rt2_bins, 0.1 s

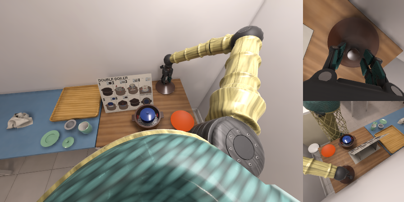R 671 -611 88, 0 0 -100, -15 -99 0, 54. Head -35 54. Camera 110 -45 850, 48 -34 -81, -58 -82 0

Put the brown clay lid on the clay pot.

0 128 128 128 128 128 128 132 128 128
